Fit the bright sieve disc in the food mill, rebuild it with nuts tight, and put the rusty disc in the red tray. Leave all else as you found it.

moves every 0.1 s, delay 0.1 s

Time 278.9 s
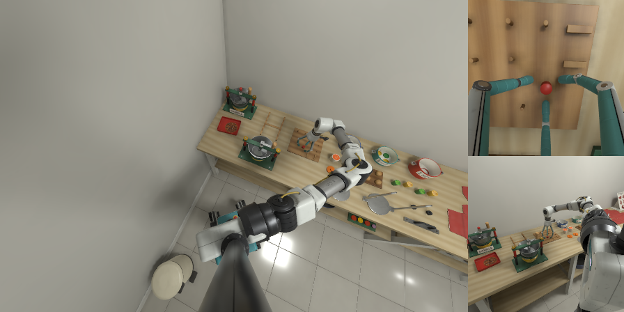C566 R627767388500600500422500437052t500468699i528516700m472516700e623661304

Rt500519500i483491500m517491500
hold
hold
Rt500503500i497498500
Rt500505499i495496498m505497498
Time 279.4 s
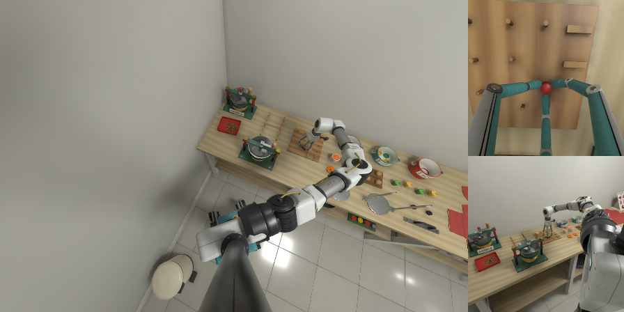C566 R627767388501600500422500437019t500485700i514508700m486508700e623661304

Rt500507499i493495497m508495498
Rt500508498i491494496m510494497
Rt500509497i489493495m511493496
Ri487492494m512492495
Rt500509496i486491494m513492494
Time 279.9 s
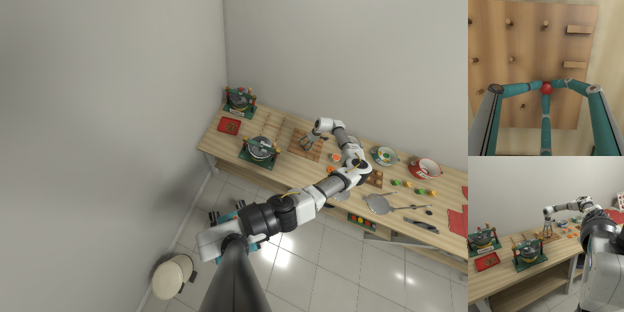C566 R627767388501600500422500437016t500486700i513508700m487507700e623661304

hold
hold
R499487499
R497473498
R488455497
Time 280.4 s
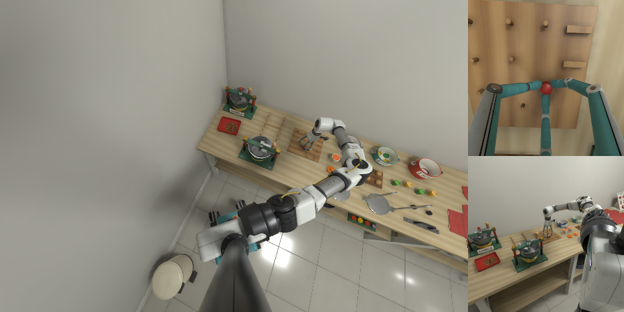C566 R627763388501600500422500437016t500486699i513507699m488507699e624659303

R474444494
R459440492
R447440489
R441442487
R439442487
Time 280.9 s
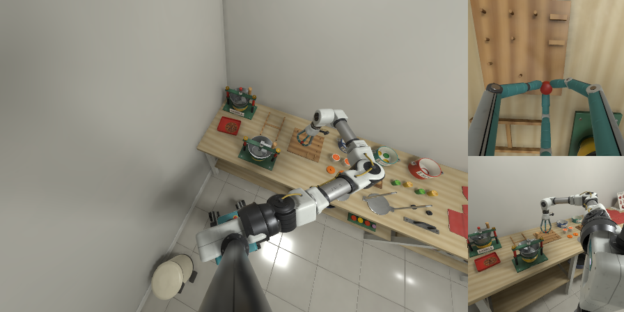C566 R612742385501600501422501437016t500486699i513507699m488507699e626653298

R438442487
R439442487
R438442487
R438443487
R438446487
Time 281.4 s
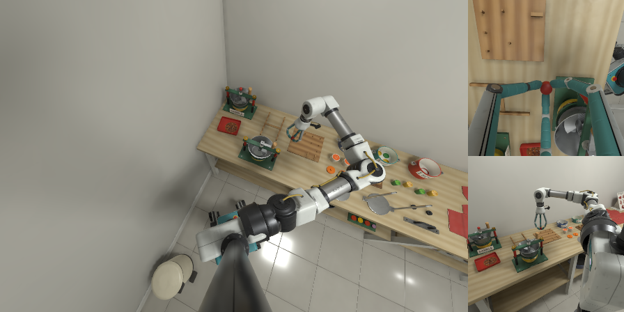C566 R587718380501600501422501437016t500486699i513507699m488507699e626652299

R436451487e485508532
R431463486e480511535
R426476485e476510539
R425490484e472515540
R430498485e473514536
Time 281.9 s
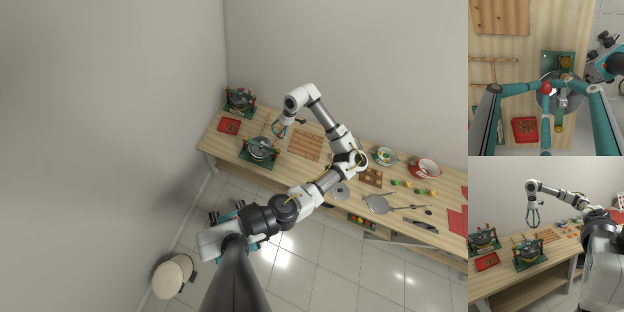C566 R558702375501600500422501437016t500486699i513507699m488507699e618656314

R446506488
R465514491
R483523495
R493529497
R498523498
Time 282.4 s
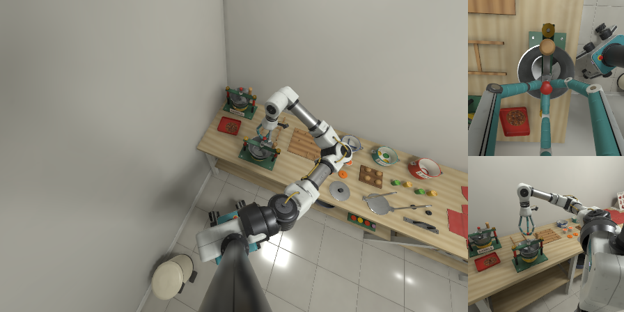C566 R540707371501600500422501437016t500486699i513507699m488507699e610661325

hold
hold
hold
R500501499501499502500
R500504499501499503500
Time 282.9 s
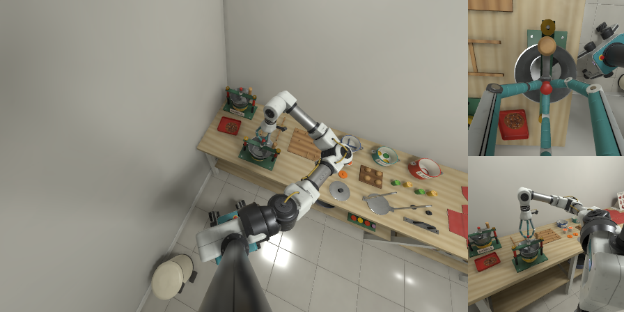C566 R540712371501600500422500437016t500486699i513507699m488507699e611663324

R500505499501500503500
R500506498501500503500
R500506499502500503500
R500505498502500503500
R500503498501500503500
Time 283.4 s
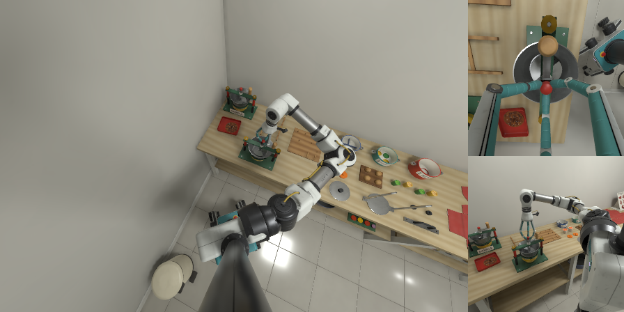C566 R540715371496600502423498437016t500486699i513507699m488507699e613663320

hold
hold
hold
Rt500489500i510506500m491505500
Rt500482499i517510499m484509499
Rt500483499i517510499m483510499
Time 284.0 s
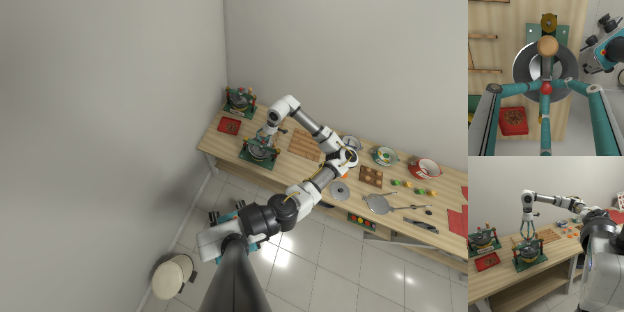C566 R540715371494600502423496437018t500485699i514507699m487507699e615662319

Rt500494500i508505500m492505500
Rt500504501i496498501m503499501
Rt500506501i493496501m507497501
Rt500505501i493496501m506497501
hold
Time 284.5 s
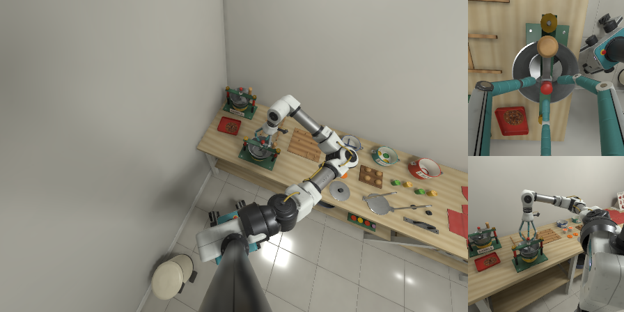C566 R540715371494600502423496437043t500473699i525514699m476514699e615662319

Rm501499500
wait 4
R499500498
hold
hold
hold
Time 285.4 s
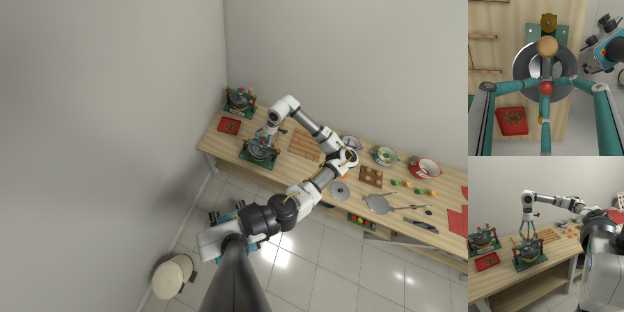C566 R540716371494600502423496437036t500476700i521512700m479512700e615662319

R499489499499500496500
R498480499498500493500
R497480500498500493500
hold
hold
hold
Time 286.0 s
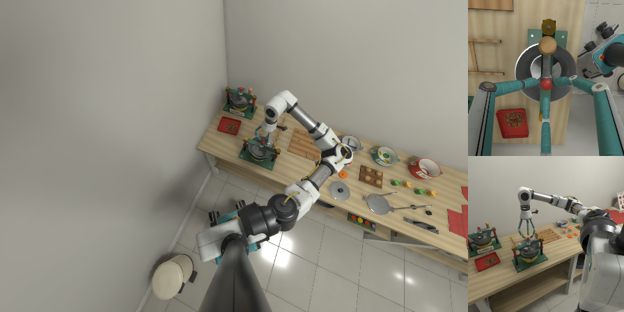C566 R540711371500600500423500437036t500476700i521512700m479512700e611663323

hold
Rt500513500i488494500m512493500
Rt500517500i484491500m516491500
Rt500515500
hold
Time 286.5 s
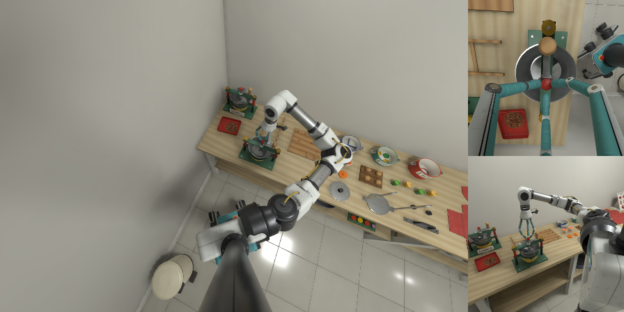C566 R540711371501600500423500437014t500487700i512507700m488507700e610663324

hold
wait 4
R499502498
R499504498
R499507498
R499507499
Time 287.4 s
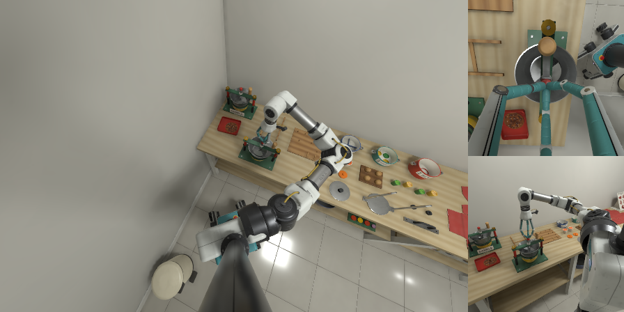C566 R540712371500600500423500437001t500493700i506503700m494503699e611663323

R499509499i499500499
R500511499
Ri498501499m501501501
R501510499t500501499m502502502
Rt500502498i496502500m502503503
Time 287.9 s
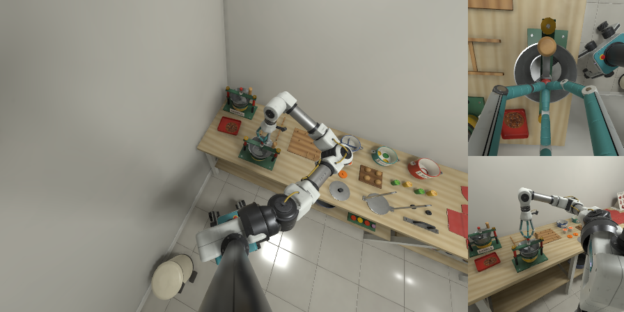C566 R540712372500600501423500437001t500493700i507503699m494502698e611663324

Rt500503498i495502501m502504504
Rt500501500i498500501m500501502
R501509499t500500501
R501503499i499500500m500501500
R501493499t500500499i501501500m500501500
R500477498t500499499i502501500m499501500
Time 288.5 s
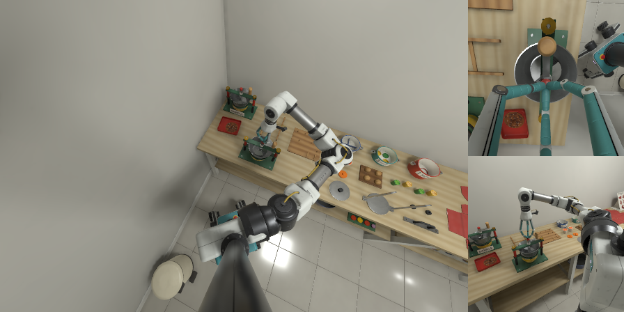C566 R541712372500600501423500437001t500493700i507503699m494502699e612663324

R500459496t500498500i503501500m498501500e497486505
R501449489t500492500i507504500m492504500e502480501
R504449480t500486501i511507500m488507501e507476495
R509457466t500483500i515509500m484509501e515477484
R514465453t500482500i516510500m484510500
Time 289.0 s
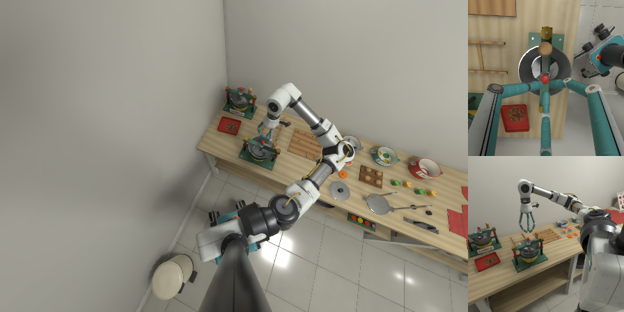C566 R541697368500600500423500437018t500484699i514507699m487507699e610657324

R518474441t500486500i513508500m486508500
R519480436t500491500m492505500
R517485442
R512489455
R507493473
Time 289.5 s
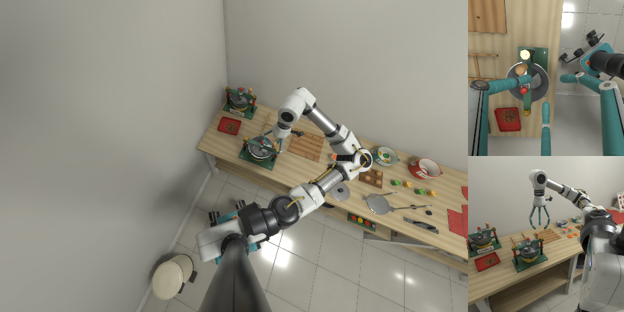C566 R548686346501600501423501437059t500464699i531518699m469518700e620651311

hold
hold
hold
hold
hold
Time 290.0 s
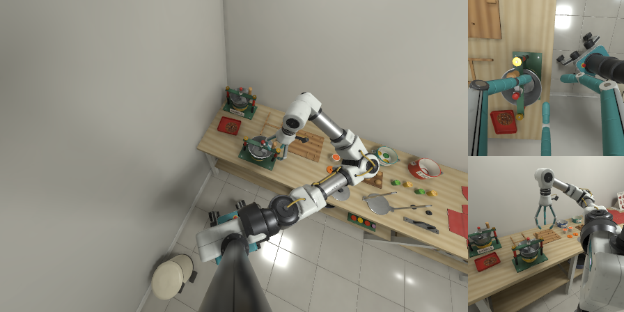C566 R550685340500600500423500437060t500464699i532518699m469518700e623650307

hold
hold
hold
hold
hold
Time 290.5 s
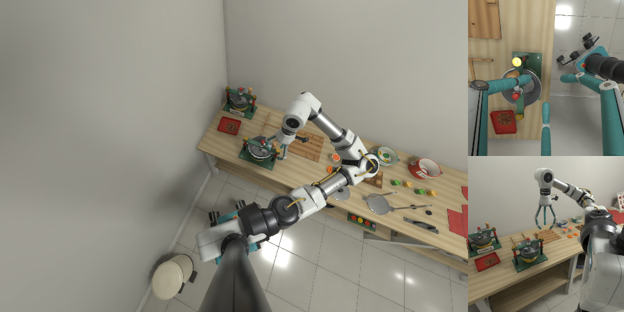C566 R550685340501600500423500437060t500464699i532518699m469518700e622650307

hold
hold
hold
hold
hold
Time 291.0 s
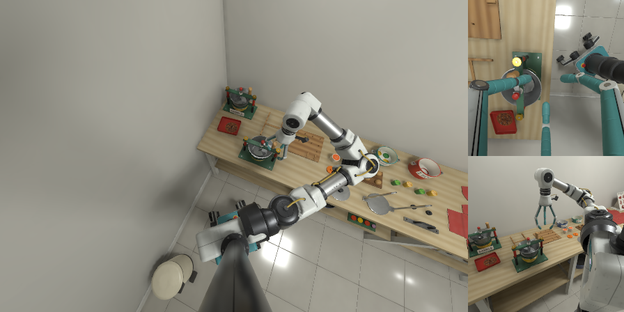C566 R550685340501600500423500437060t500464699i532518699m469518700e622650307

done
